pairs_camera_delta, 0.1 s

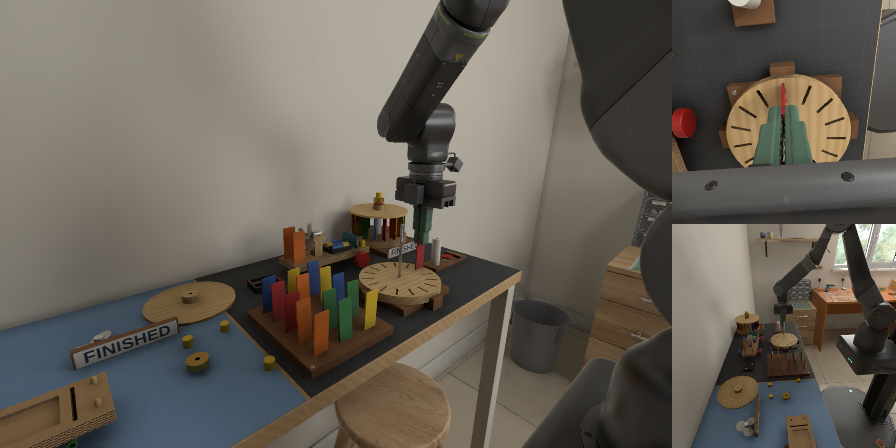R 175 28 687, 0 96 28, 64 21 -74, 2. Base. Camera 1117, 0 -96 -28

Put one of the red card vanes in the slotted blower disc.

position x=+0 y=+5 z=+0 rotation rx=+0.1 ry=+0.0 rz=+0.0 grip=-2 | base forward=+0 left=+0 turn_left=+0.0
